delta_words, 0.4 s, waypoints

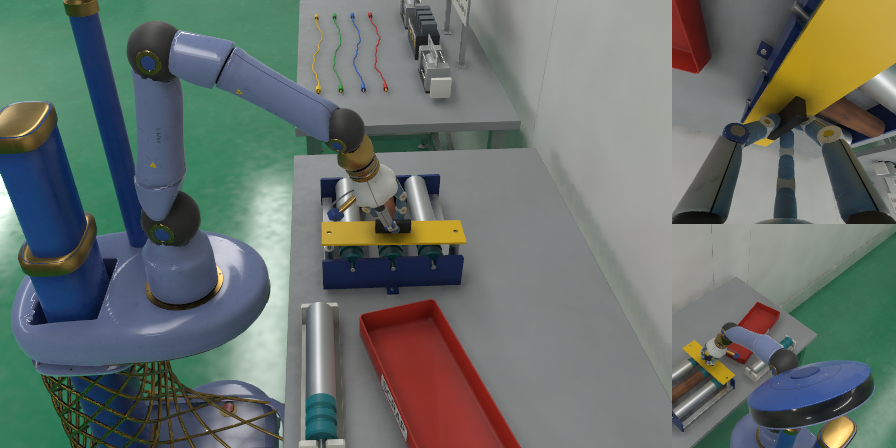R 96 771 1025, 37 91 19, -9 -17 98, 14, tips 0 -13 149, 11 11 151, -11 11 151. Base. Camera 913, -1 60 80, 100 2 0

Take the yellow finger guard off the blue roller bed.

R right 39 up 33 near 16 tipaway 0 close 14t500520490i492487495m508488495 B500500500
